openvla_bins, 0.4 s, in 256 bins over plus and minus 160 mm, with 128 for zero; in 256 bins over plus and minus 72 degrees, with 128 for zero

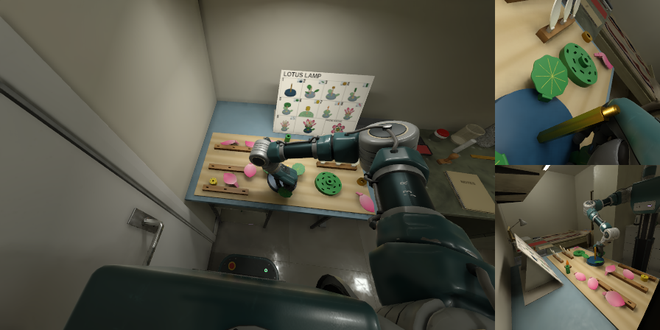R 156 88 699, 2 68 73, 100 6 -8, 12, tips 14 30 123, 15 71 125, 6 43 74, -10 41 65, -21 39 59. Base. Head 7 58. Camera 684, 0 -53 -85

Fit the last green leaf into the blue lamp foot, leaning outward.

128 127 126 128 128 128 28 128 129 128 128 126 129 128 128 124 128 128 126 128 128 125 128 128 128 128 128
